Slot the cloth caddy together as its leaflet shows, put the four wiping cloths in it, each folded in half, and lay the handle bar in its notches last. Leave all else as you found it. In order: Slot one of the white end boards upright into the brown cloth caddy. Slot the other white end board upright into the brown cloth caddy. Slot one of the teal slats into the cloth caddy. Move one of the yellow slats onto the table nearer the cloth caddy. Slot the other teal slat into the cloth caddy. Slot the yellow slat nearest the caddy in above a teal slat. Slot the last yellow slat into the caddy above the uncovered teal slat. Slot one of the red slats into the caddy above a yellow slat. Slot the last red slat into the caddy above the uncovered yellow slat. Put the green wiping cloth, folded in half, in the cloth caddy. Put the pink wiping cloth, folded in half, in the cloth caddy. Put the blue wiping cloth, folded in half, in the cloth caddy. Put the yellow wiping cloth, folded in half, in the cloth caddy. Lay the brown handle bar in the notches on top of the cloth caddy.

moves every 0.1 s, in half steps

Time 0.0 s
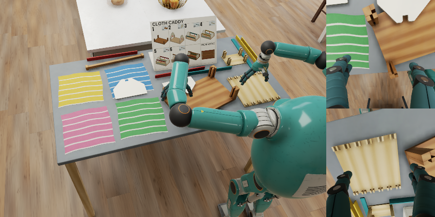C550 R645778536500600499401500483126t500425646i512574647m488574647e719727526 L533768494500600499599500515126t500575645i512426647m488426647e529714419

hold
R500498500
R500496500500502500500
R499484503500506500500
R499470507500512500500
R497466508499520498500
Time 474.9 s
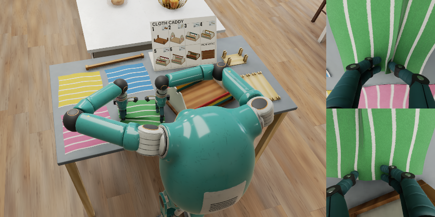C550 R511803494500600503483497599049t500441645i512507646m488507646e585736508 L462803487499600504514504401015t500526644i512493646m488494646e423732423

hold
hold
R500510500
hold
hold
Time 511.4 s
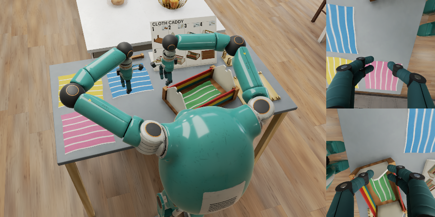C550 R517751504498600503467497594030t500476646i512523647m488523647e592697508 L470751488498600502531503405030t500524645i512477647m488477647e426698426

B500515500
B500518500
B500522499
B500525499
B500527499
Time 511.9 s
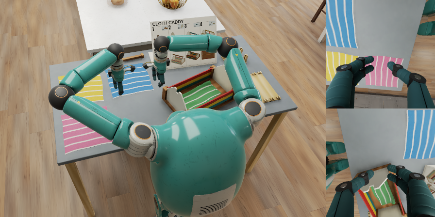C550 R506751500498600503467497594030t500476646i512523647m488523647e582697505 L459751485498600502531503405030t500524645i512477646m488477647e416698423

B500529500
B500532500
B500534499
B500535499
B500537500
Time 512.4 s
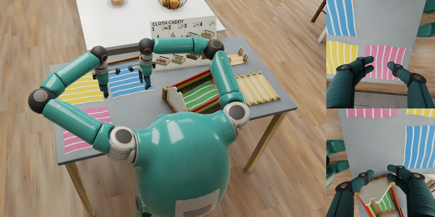C550 R491751496498600503467497594030t500476646i512523647m488523647e565697499 L444751480498600502531503405030t500524645i512477647m488477647e399698418

B500538500
B500538499
B500538499
B500537499
B500537499
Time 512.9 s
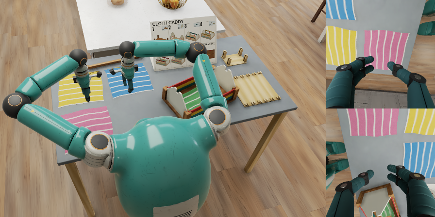C550 R469751489498600503467497595030t500476646i512523647m488523647e546697493 L422751474499600502531503405030t500524645i512477646m488477647e379698412

B500536499
B500534500
B500533500
B500531500
B500528499
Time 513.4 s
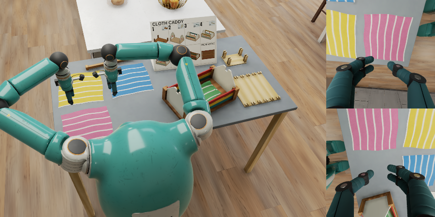C550 R451751483498600503468497595030t500476646i512523647m488523647e528697487 L404751468499600502531503405030t500524645i512477646m488477647e361698406

B500525499
B500522500
B500519500
B500516500
B500513500
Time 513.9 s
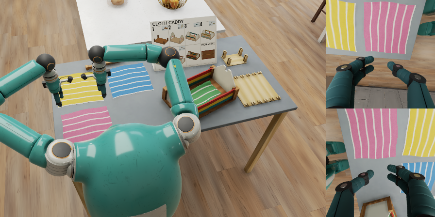C550 R440751480498600503468497595030t500476646i512523647m488523647e517697484 L393751465499600503531503405030t500524645i512477646m488477647e350698403

B500509500
B500505499
L503500501
hold
hold
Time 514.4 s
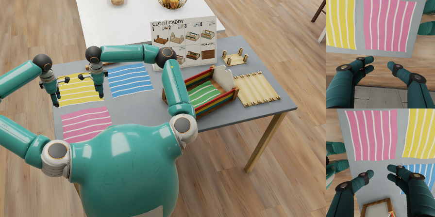C550 R438751479498600503468497595030t500476646i512523647m488523647e514697483 L391751464499600503530503405030t500524645i512477647m488477647e348698403

hold
hold
R499496498t500506500i500495500m500495500 L499496498t500495500i500505500m500506500
R501494497503500501500 L501494497503500501500
R502510499t500506500i500495500m500495500 L502510499t500495500i500505500m500506500
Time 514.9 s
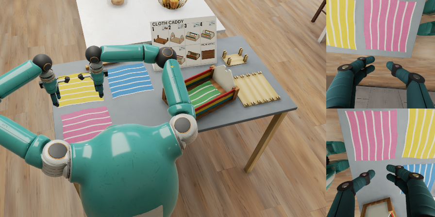C550 R438750479498600504468496595022t500480646i512520647m488520647e515696483 L391750464498600503530504405023t500521645i512480647m488481647e348698402

R502534499t500506500i500495500m500495500 L502532499t500495500i500505500m500506500
R502554499t500506500i500495500m500495500 L500554500t500495500i500505500m500506500
R501562502t500506500i500495500m500495500 L501562502t500495500i500505500m500506500
R501568502501500497500i500495500m500495500 L500566500t500495500i500505500
R502568499t500502499i500499500m500498500 L502566499502502499500t500499500i500501500m500502499
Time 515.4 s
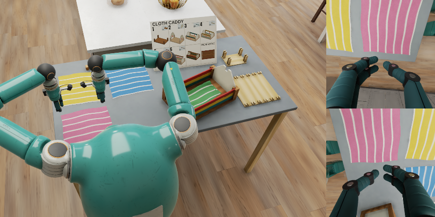C550 R438762479498600504468496595009t500488646i512514647m488513647e515704485 L391762464498600503530504405010t500514645i512486647m488488647e346703403

R502566499t500508497i500495498m500495498 L502568499t500495498i500504499m500506498
R503568501500502500500t500501500i500498500m500498500e500530504 L503568501t500499500i500502500m500501500
R503568501t500498500 L503568501t500496499i500504499m500503499
R502566499t500496501 L500566500t500492497i500506498m500506498e500524509
R502566499 L500566500500502500500t500501501i500500501m500498501e501524508
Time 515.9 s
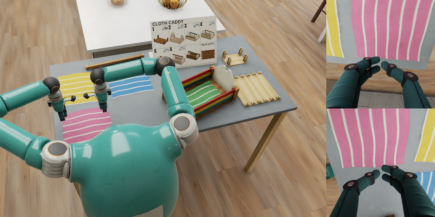C550 R439783479499600504469496595004t500489645i512510647m488510647e514713486 L392783464498600504530504405000t500508644i512492646m488493645e346711405

R502566499 L502564499m500497501e501528508
R501556502502500499500 L500554500
R500546500 L500544500i500499500
R500526500 L500526500
R502510499 L500510500
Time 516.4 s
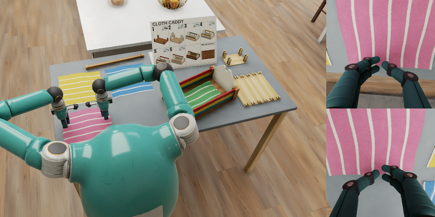C550 R439796479499600505469495595004t500489645i512510647m488510647e513721486 L392796464499600504529504404003t500511646i512490647m488490646e346718407

R500502500 L500504500
hold
L500500500
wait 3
R502500499
R503498497 L500498496
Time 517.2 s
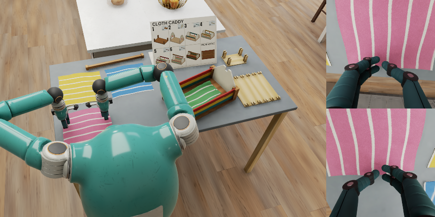C550 R439797479499600505469495595004t500489645i512510647m488510647e513721486 L392796464499600504529504404003t500511646i512490647m488490646e346718407

hold
R499498498
hold
hold
Lt500512500i500502500m500502500
Lt500514501
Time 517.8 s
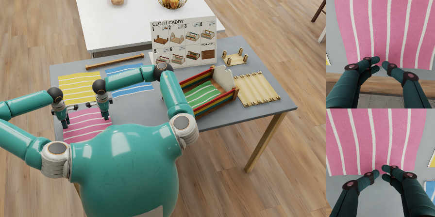C550 R439796478499600505469495595004t500489645i512510647m488510647e513721486 L392796464499600504529504404004t500512646i512490647m488490646e346718407

Lt500521504
Lt500521502
Lt500521501
Lt500519499
Lt500519498
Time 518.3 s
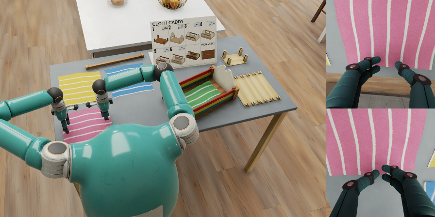C550 R439796478499600505469495595004t500489645i512510647m488510647e513721486 L392796463499600504529504404035t500545648i512492647m488492646e346718407

Lt500515497
hold
hold
Rt500487500i500498500m500498500
Rt500482503
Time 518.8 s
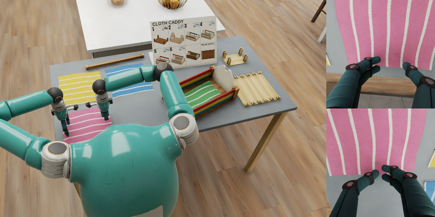C550 R439796478499600505469495595005t500488645i512510647m488510647e513721486 L392796463499600504529504404050t500559645i512492647m488492646e346718407

Rt500479504i500498500
Rt500479502
Rt500479500
Rt500481499
Rt500481497
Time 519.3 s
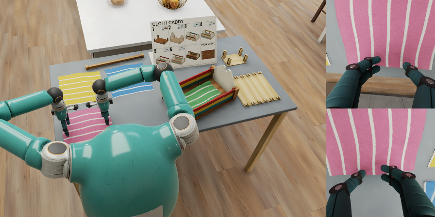C550 R439796478499600505469495595035t500456648i512508647m488508647e513721486 L392796463499600504529504404050t500560645i512492647m488492646e346718407

hold
hold
R500510500 L501508502
R499518503 L501516502
R499520503 L499520503
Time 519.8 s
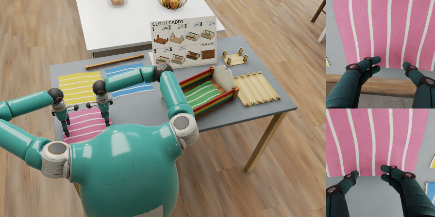C550 R439798478499600505469495595050t500441645i512508647m488508647e513722486 L392797464499600504529504404050t500560645i512492647m488492646e346719407

R498518501 L499518503
R500516500 L499516503
R500514500 L500512500
L500506500
hold
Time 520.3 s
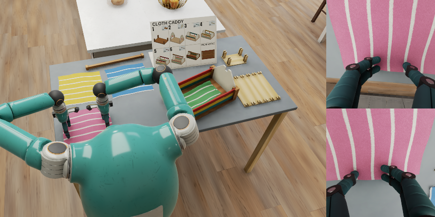C550 R439802478499600505469495595050t500441645i512508647m488508647e512725486 L392801464499600504529504404050t500560645i512492647m488492646e346721408

hold
L500500500
L500502500
R501506502 L500506500
R501510502 L500510500
R500512500 L500512500
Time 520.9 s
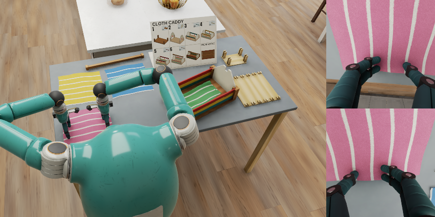C550 R439803479499600505469495595051t500440645i512508647m488508647e512725486 L392803464499600504529504404050t500560645i512492647m488492646e346721408

R500512500 L500512500
R500512500 L500514500
Rt500497501 L500512500t500502501
hold
L500512500503500501500t500501502
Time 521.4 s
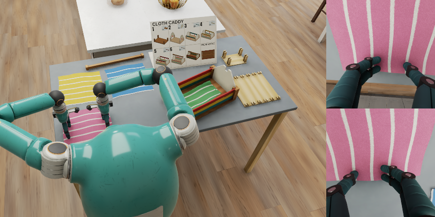C550 R439803479499600504468496595051t500440646i512508647m488508646e512725486 L392803465499600503529503404050t500561645i512493646m488493646e347722408

Rt500497501
Rt500495500 L501510497t500502501
Rt500494499 Lt500503500
R501510497t500492498 Lt500505499
Rt500491498 L501510497t500506498
Rt500491497 Lt500506498
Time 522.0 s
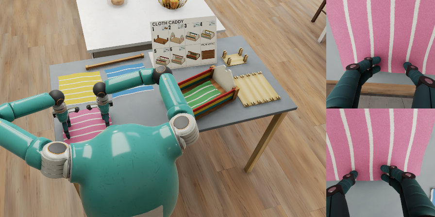C550 R439803479500600503469497595052t500438646i512508647m488508646e512726486 L392803465499600503528503404052t500562646i512492646m488493646e347722409

Lt500506498
Lt500506498
R502508495502500499500t500497499
R501510497t500504501 L500510496t500505499
R501510497t500507502 L500510496500500500500t500500501
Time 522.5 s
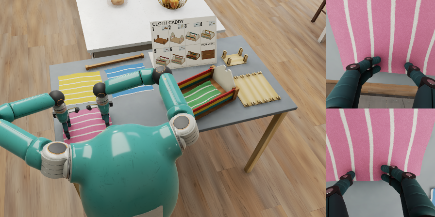C550 R439803479500600504469496595058t500433644i512508646m488508646e512726486 L392803465499600504529504404053t500564644i512493646m488493646e346722408

R501510497500500500500t500507502 Lt500497501
R501512497 L500512496498500501500t500496501
Rt500506501
L499514498500500500500
hold
L499512498
hold
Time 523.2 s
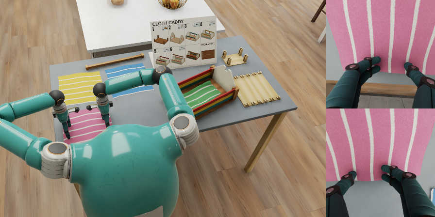C550 R439803479499600504469496595056t500436644i512509647m488509647e512726486 L392803465499600502529503404053t500562645i512492646m488492646e347722409

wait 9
R502510499502500499500
R502512499503500501500
R500512500503500501500
Rt500505502
Rt500506503
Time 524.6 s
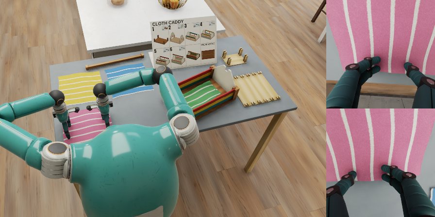C550 R439803479499600505469495595056t500436644i512509647m488509647e512725486 L392803465499600502529503404053t500562645i512492646m488492646e347722409

Rt500507504
Rt500508504
hold
R501514502
Rt500506500
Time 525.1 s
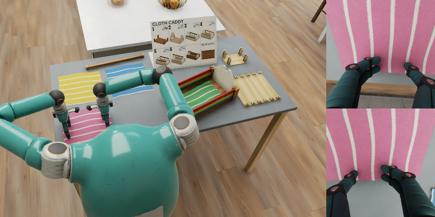C550 R439803478499600503468497595053t500438647i512508647m488508647e512725486 L392803465499600502529503404053t500562645i512492646m488492646e347722409

R499502503500500500500t500504498 L499502503
R499500503t500503497
Rt500501498
Rt500499500
hold
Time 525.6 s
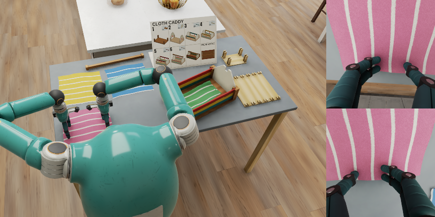C550 R439802478499600503468497595050t500441645i512508647m488508647e512725486 L392803465499600502529502404051t500561645i512492646m488493646e347722409

Lt500493500
Lt500475501
hold
Lt500474498
L498504501t500477498
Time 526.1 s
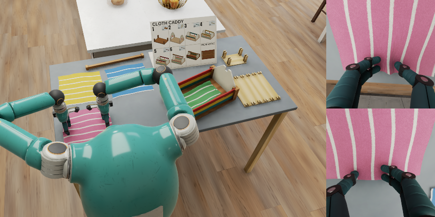C550 R439802478499600504468496595050t500441645i512508647m488508647e512725486 L392803465499600502529502404026t500535645i512492646m488493646e347722409

Lt500480498
Lt500483498
Lt500484497
Lt500484497
Lt500485496
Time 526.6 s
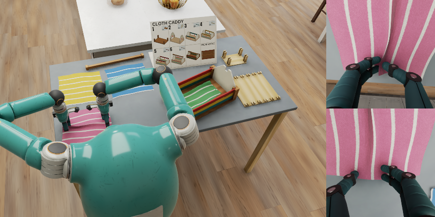C550 R439802479499600504468496595050t500441645i512508647m488508647e512725486 L392803465499600503529503404002t500512642i512492646m488493646e347722409

Lt500486496
Lt500487496
hold
hold
Rt500505500
Rt500525501
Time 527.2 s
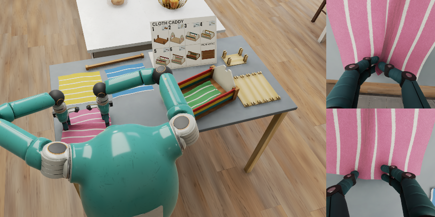C550 R439803478499600504468496595049t500442645i512508647m488508647e512725486 L392803465499600503529503404000t500503642i512489647m488488648e347722409

Rt500522502
Rt500525498
Rt500523497
Rt500521497
Rt500517497
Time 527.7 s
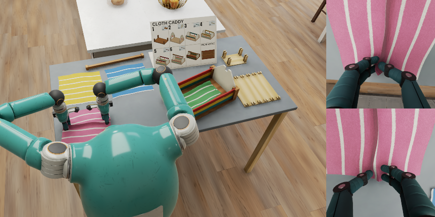C550 R439803479499600503468497595014t500477644i512508647m488508647e512726486 L392803465499600503529503404000t500503642i512489647m488488648e347722409

Rt500516497
Rt500515497
Rt500515496
Rt500514496
R500502500t500511496
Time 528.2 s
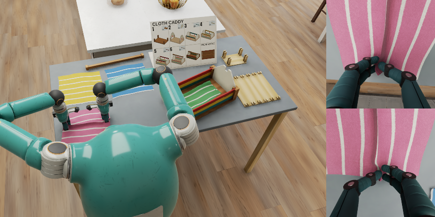C550 R439802478499600504468496595000t500496641i512510647m488510647e512725486 L392803465499600503529503404000t500503642i512489647m488488648e347722409

hold
hold
R501492502
R500484504503500501500
R499486503
